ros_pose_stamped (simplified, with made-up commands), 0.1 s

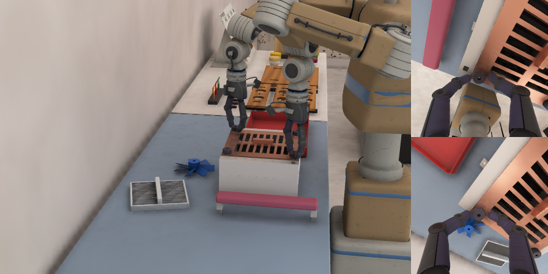R 439 -96 922, 0 0 -100, -59 81 0, 31, tips 0 -24 146, 0 24 146. L 251 90 922, 0 0 -100, 45 -90 0, 31, tips 0 24 146, 0 -24 147. Base. Camera 219 1773 1576, 16 -93 -35, -99 -17 0
right_pose: {position: {x: 0.4388, y: -0.0964, z: 0.9220}, orientation: {x: -0.311, y: 0.950, z: -0.001, w: 0.000}}
right_gripper: {position: 0.0309}
right_thumb: {thumb_x: 0.0000, thumb_y: -0.0239, thumb_z: 0.1457}
right_index: {index_x: 0.0000, index_y: 0.0236, index_z: 0.1465}
left_pose: {position: {x: 0.2514, y: 0.0903, z: 0.9220}, orientation: {x: -0.973, y: -0.229, z: -0.001, w: 0.000}}
left_gripper: {position: 0.0307}
left_thumb: {thumb_x: 0.0000, thumb_y: 0.0237, thumb_z: 0.1460}
left_index: {index_x: 0.0000, index_y: -0.0236, index_z: 0.1465}
base: {forward: 0.0000, left: 0.0000, turn_left: 0.000}

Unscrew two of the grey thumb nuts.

right_pose: {position: {x: 0.4381, y: -0.0964, z: 0.9228}, orientation: {x: -0.076, y: 0.997, z: 0.000, w: -0.001}}
right_gripper: {position: 0.0310}
right_thumb: {thumb_x: 0.0000, thumb_y: -0.0234, thumb_z: 0.1457}
right_index: {index_x: 0.0000, index_y: 0.0229, index_z: 0.1468}
left_pose: {position: {x: 0.2517, y: 0.0906, z: 0.9233}, orientation: {x: -1.000, y: 0.007, z: 0.000, w: 0.000}}
left_gripper: {position: 0.0304}
left_index: {index_x: 0.0000, index_y: -0.0232, index_z: 0.1464}
base: {forward: 0.0002, left: -0.0001, turn_left: 0.000}
